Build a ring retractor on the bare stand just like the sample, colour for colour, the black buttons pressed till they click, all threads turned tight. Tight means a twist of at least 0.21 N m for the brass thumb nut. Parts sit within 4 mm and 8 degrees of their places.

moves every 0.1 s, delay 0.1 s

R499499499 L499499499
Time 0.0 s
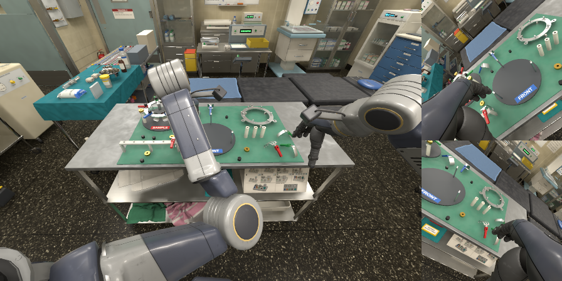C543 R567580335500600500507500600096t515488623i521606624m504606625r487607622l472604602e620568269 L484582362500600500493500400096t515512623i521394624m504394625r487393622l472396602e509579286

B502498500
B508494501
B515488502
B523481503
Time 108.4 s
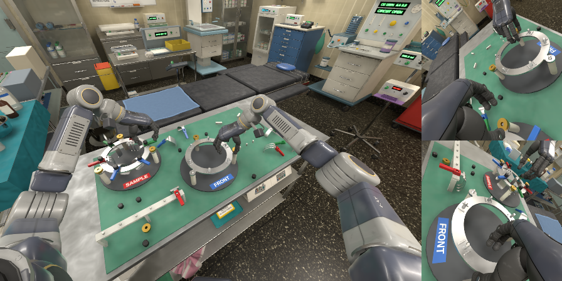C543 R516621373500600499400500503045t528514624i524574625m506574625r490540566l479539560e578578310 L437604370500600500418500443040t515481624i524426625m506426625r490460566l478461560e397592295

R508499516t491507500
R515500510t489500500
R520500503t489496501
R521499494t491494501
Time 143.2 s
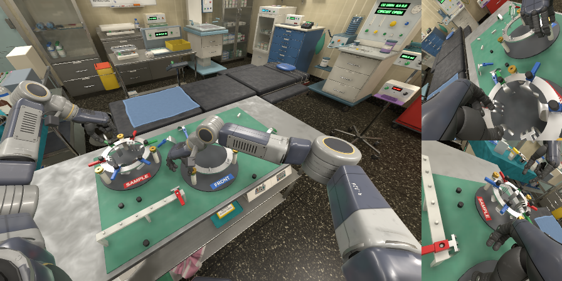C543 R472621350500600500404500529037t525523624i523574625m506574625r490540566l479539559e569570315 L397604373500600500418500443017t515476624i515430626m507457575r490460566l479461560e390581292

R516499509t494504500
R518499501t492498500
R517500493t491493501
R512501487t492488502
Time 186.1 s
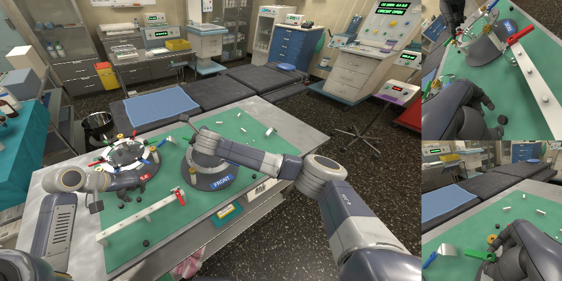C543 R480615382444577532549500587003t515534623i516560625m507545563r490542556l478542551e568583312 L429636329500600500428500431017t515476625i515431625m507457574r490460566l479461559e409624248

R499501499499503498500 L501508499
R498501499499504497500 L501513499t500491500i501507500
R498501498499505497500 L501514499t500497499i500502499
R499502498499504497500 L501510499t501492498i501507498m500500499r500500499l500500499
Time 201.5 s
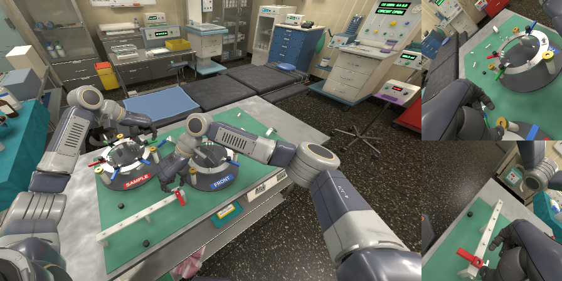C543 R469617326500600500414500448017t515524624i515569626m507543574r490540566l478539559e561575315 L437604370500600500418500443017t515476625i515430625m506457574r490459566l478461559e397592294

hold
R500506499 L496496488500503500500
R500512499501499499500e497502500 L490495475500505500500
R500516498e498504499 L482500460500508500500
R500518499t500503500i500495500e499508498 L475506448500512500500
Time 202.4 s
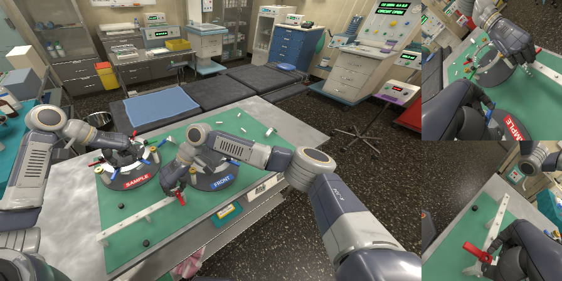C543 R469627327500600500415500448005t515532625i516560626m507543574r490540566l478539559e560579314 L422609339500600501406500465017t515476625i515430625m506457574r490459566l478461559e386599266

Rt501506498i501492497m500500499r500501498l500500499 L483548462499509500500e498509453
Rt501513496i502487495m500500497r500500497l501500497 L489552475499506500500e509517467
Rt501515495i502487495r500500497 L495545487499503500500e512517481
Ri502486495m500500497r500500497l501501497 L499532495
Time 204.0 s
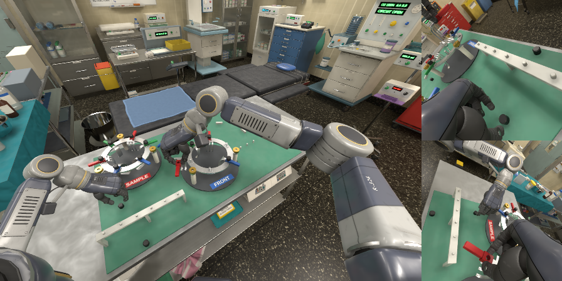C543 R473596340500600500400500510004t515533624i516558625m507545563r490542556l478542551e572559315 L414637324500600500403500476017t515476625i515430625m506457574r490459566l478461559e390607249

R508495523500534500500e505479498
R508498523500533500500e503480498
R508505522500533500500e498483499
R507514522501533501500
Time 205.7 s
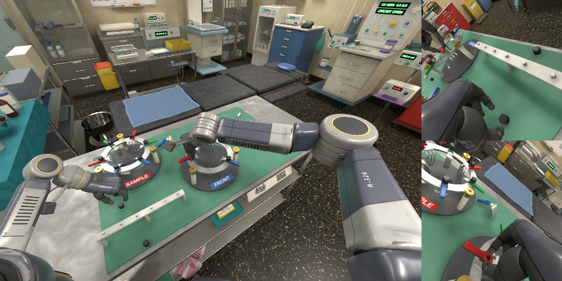C543 R479615360500600500449500586004t515533624i516558625m507545562r490542556l478542551e569555315 L414636324500600500403500476017t515476625i515430625m506457574r490459566l478461559e390607248

hold
hold
hold
R501503500 L501506499
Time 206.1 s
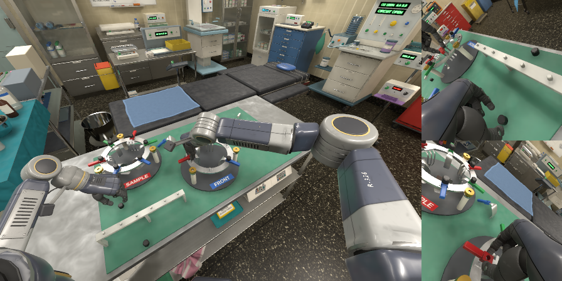C543 R479615360500600500449500586004t515533624i516558625m507545562r490542556l478542551e569555315 L414636323500600500403500476017t515476625i515430625m506457574r490459566l478461559e390607248

R501509501t501511497i501490497r500501500 L501512499t500495500i500503501
R501513500t500504499i500497499 L501514499t500489500i501511501
R501514499501501500500t500499500i500501500r500499500 L501512499t500498499i501505500
R501509499t500498500i500502500r500499500 L501507499500501500500t500492498i501507498m500500499r500500499l501500499
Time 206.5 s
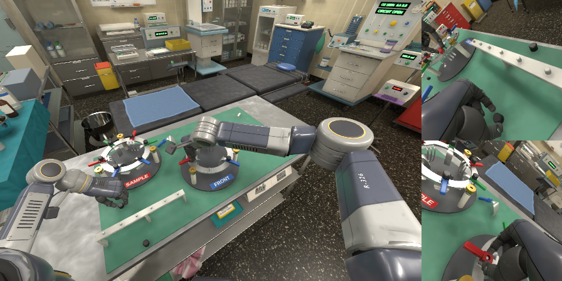C543 R479620360500600500449500586006t515532624i516560626m507545562r490542556l478542551e568559316 L414642323500600500403500476007t515469625i516438626m506457574r490459566l478461559e392610247

Rt500497500i500503500 L501502499t500487496i501511496m500500497r500500497l501500497
Rt500496500i499504500 L501500499t501483496i502514496
Rt500493500i499508500m500499505r500499504l500500503 Lm500500497r500500497l501500497
Rt500496500m500499504l500499503 Li502514495m500500497r500500497
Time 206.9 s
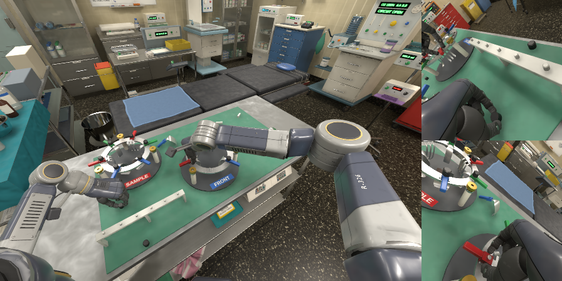C543 R479621360500600500450500586013t515527624i515565626m507544564r490541557l478541552e568559316 L414642323500600500403500477003t515466624i516439625m506456571r490460563l479461556e392610247

R502497499m499499507r500499507l501498506 Lm500500497l500500498
R505488502500502500500m499500504 Lm500500497r500500497l500500498
R510479507500505500500r500500504l500500503e503486499 L502498500
R524477520500512500500m500500502l500500502 L507490503i502513496m500500497r500499497l500499498
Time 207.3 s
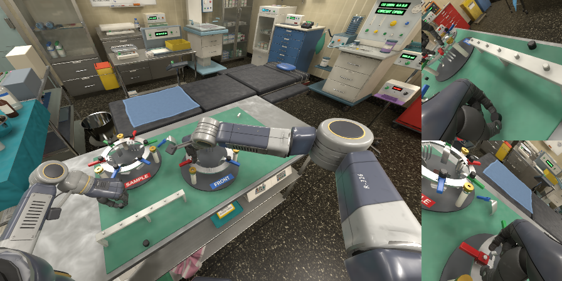C543 R481617362500600500453500588017t515525624i515570626m506544570r490540564l479540558e569556315 L415642323500600500403500477004t515467624i516440625m506456568r490460559l479461554e392610247

R538480533500520500500m500500502r500500502 L516482508
R547485540500525501500m500500502r500500501e509492497 L531476516m500500497r500499498l500499498e493492522
R550488543500527500500m500500502e505492498 L544473524e494490533
R550489544500527500500m500500502e500494500 L551472528e497489542
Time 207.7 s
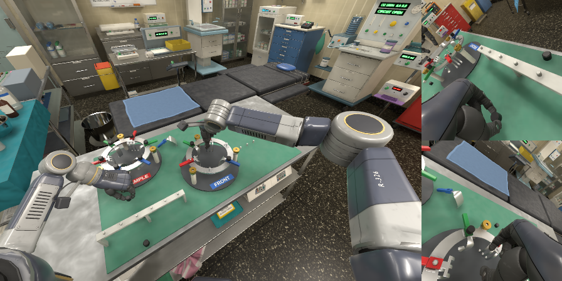C543 R500610379500600500486500599017t515525624i515570626m506543572r490540566l478539559e573552314 L427633330500600499403500477004t515466624i515439625m507456564r490459557l478459552e390607257

R549489543500527500500m500500502e495496501 L553472530m500499498r499499499l500499499e500487547
R548491541501526499500m500501502e490499502 L553473530501499500500e503484550
R544494538501525499500e485501504 L553473529e508482551
R535499529500519500500 L553474529e514480552
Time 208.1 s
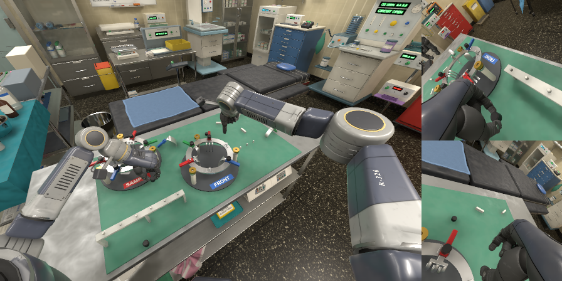C543 R520606397500600500525500597017t515525624i515570626m506544574r490540566l478539559e570551315 L450621343499600500403499476004t515466624i515439625m507455562r490458556l478458551e391599278

R524503519500513500500 L553475529e519478552
R512503509 L553478529e524479549
L550484527e527481543
R500499498501500500500 L538497520
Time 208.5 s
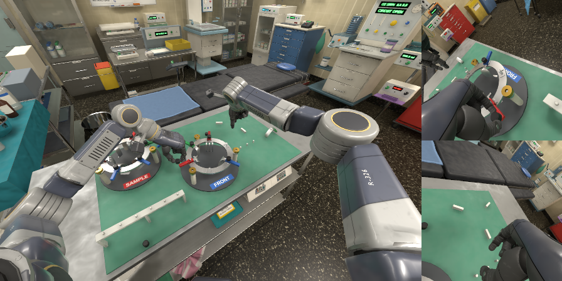C543 R526608402500600499536501593017t515525624i515570626m506544574r490540566l478539559e567552315 L472612356499600499403499476004t515466624i515439625m507455562r490458556l478458551e401590299

L523507512
L509508505
L502503500
hold
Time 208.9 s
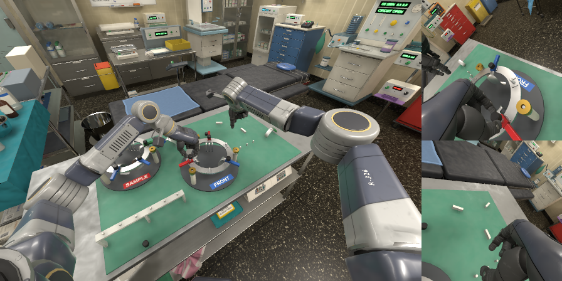C543 R526608402500600500537500593017t515525624i515570626m506544574r490540566l478539559e567552315 L479615359500600500403500476004t515466624i515439625m507455562r490458556l478458551e405590302

hold
L500500499
hold
L500501499
L499504499499500499500
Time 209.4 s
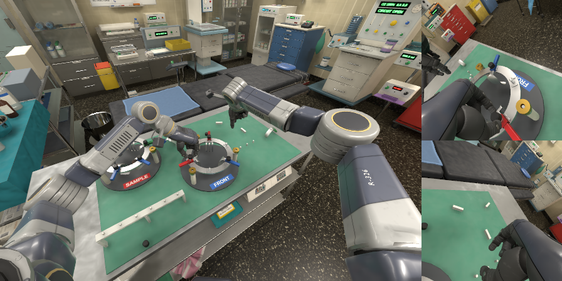C543 R526608402500600500537500593017t515525624i515570626m506544574r490540566l478539559e567552315 L479615359500600500403500476004t515466624i515439625m507455562r490458556l478458551e405590302

L499507499t500493498i501507498
L500507499t500501500i500501500
L500505499t500502500i500499500
Lt500502500i500497500
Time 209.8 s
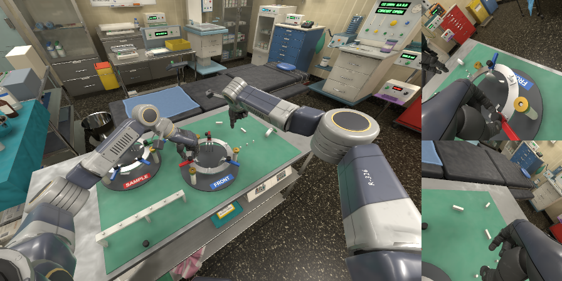C543 R526608402500600500537500593017t515525624i515570626m506544574r490540566l478539559e567552315 L478618360501600499403500476007t515468624i515438626m507455562r490458556l478458551e405592301

Lt500503500i500496500
Lt500507500i500493500m500500502r500501502l500501501
Li500495500m500501507r501503503l501503503
Lm500502508r500501506l501502505
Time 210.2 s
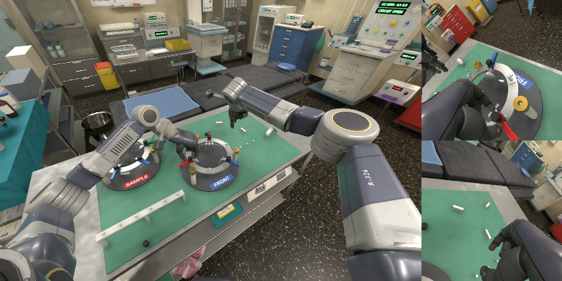C543 R526608402500600500537500593017t515525624i515570626m506544574r490540566l478539559e567552315 L478618360501600499403500476016t515474624i515431626m507456565r490460558l478460552e405592301

L501494499m500501507r500500504
L503484499m500500505r500501503l500500502
L508482501m500500502r500500502l500500502
L515488505501500501500m500499502r500500502
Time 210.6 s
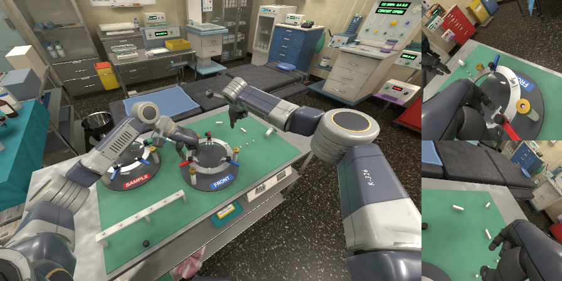C543 R526608402500600500537500593017t515525624i515570626m506544574r490540566l478539559e567552315 L480613360501600499403500476017t515475624i515430626m507457573r490461563l478461556e406590303

L517498505r500500502
L511505503r500500502l501500502e506497506
L505510501
L501510500r500499501
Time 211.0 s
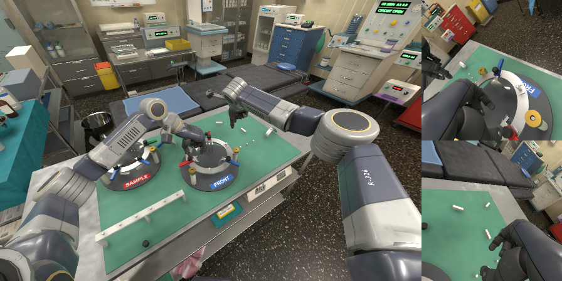C543 R526608402500600500537500593017t515525624i515570626m506544574r490540566l478539559e567552315 L484615362500600500403500476018t515476624i515430626m507456574r490460565l479461559e408589306

L500511498l500500501
L500515498
L500519499
L500523500t501501501
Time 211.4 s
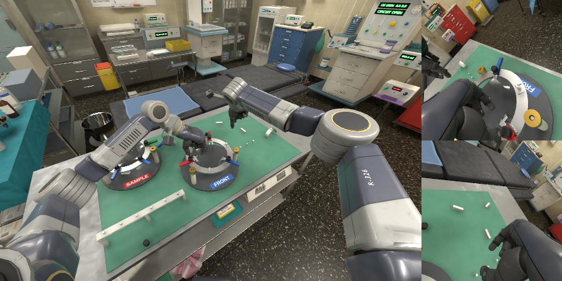C543 R526607403500600500537500593017t515525624i515570626m506544574r490540566l478539559e567553317 L485616363500600501403500476017t514475623i515430626m507456574r490460566l479461559e409589307

L500524500
Lt502501502
L500524500
hold
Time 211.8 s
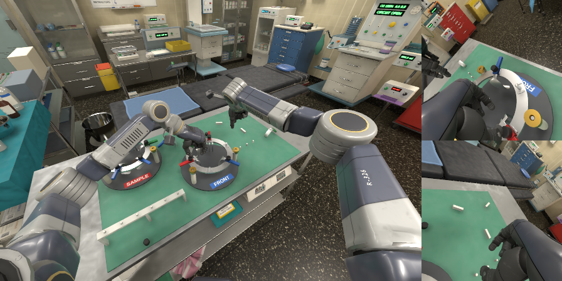C543 R526607403500600500536500593017t515525624i515570626m506544574r490540566l478539559e566553317 L485616364498600501403499476017t515476623i515430626m507456574r490460566l479461559e410589308

hold
L499509498t501501502
L498495498
L496486495500499497500t502502502
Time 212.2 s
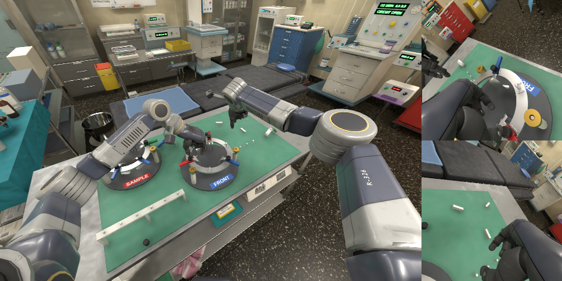C543 R526608403500600500536500593017t515525624i515570626m506544574r490540566l478539559e566553316 L484615363497600499403497476017t515476625i515430626m507456574r490460566l479461559e410588307

L491480487501497497500e487496492
L480480472501493498500t500499499e476500481
L468483460501489499500t499499499e469507469
L462487455500487500500t499499499e467511461
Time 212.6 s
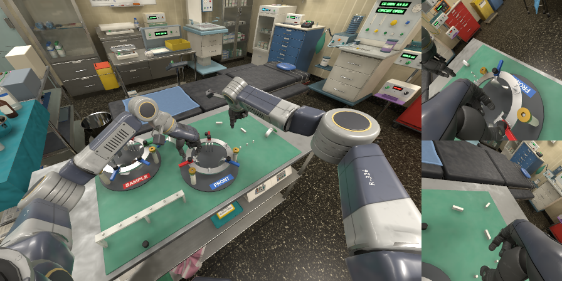C543 R526607402500600500536500593017t515525624i515570626m506544574r490540566l478539559e567552315 L476607352500600500406500466018t516476625i515430626m507456574r490460566l479461559e399589298

L461488454500486500500
L462490456499486500500
R501500499 L465492458499487501500
L473497467499490501500
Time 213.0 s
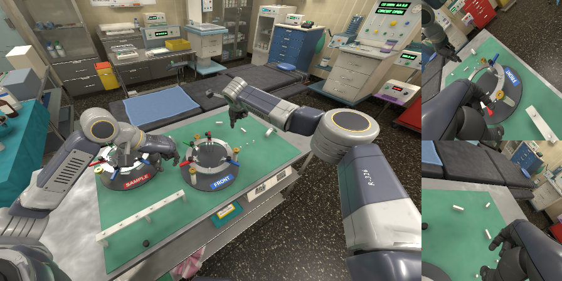C543 R526607402500600500537500593017t515525624i515570626m506544574r490540566l478539559e567552315 L458603332500600501416500446017t515476625i515430626m507456574r490460566l479461559e388595279

L482502478499494500500e492507473
L492503489499497500500
L498501496
hold
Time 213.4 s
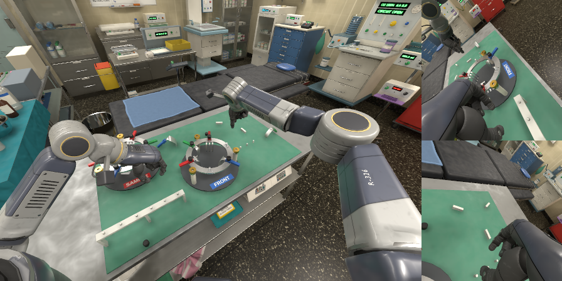C543 R526607403500600500537500593017t515525624i515570626m506544574r490540566l478539559e567552316 L454604328500600500418501442017t515476625i515430626m507456574r490460566l479461559e386597271

hold
L501499499
R501494498e498496501 L501494499e501494502
R501487499e498488501 L501487499e501487502
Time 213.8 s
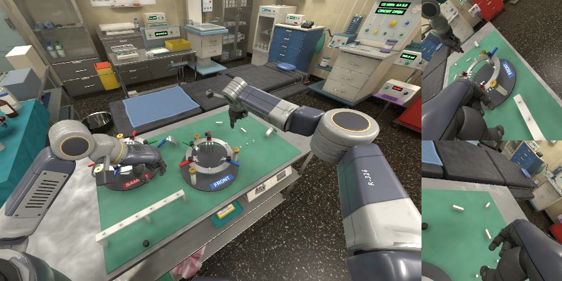C543 R526607402500600500537500593017t515525624i515570626m506544574r490540566l478539559e567552315 L454603328500600500418500442017t515476625i515430626m507456574r490460566l479461559e386596271

R501482499e498484501 L501483499e501483501
R501484498e498486501 L501485499e501485501
R501491498e498492501 L501491499e501491501
hold
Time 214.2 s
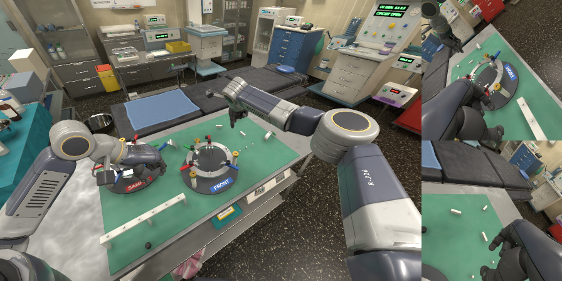C543 R526608403500600500537500593017t515525624i515570626m506544574r490540566l478539559e567552316 L454604328500600500418500443017t515476625i515430626m507456574r490460566l479461559e386597272

hold
hold
hold
hold
B500499505
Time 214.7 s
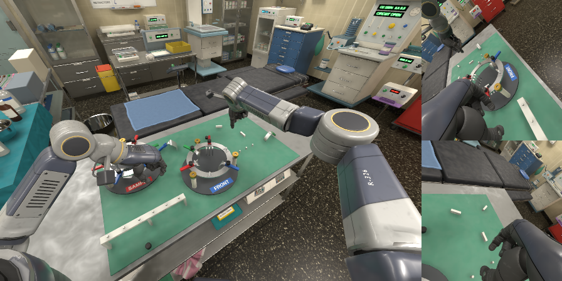C543 R526608402500600500537500593017t515525624i515570626m506544574r490540566l478539559e567552315 L454604328500600500418500443017t515476625i515430626m507456574r490460566l479461559e386597271

B502496515
B504492528
B506489541
B508486552
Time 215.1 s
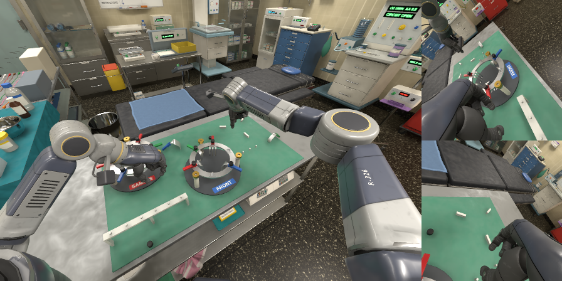C543 R527608403500600500537500593017t515525624i515570626m506544574r490540566l478539559e566552317 L454604328500600500418500443017t515476625i515430626m507456574r490460566l479461559e386597270

B509483561
B510481568
B511481573
B511481574
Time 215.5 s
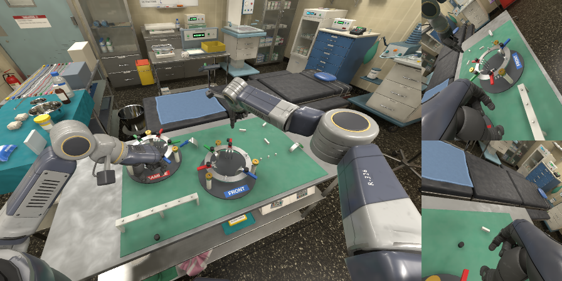C543 R526608403500600500537500593017t515525624i515570626m506544574r490540566l478539559e565552318 L454604328500600500418500442017t515476625i515430626m507456574r490460566l479461559e386597269

B511481574
B511481571
B510482565
B508485556
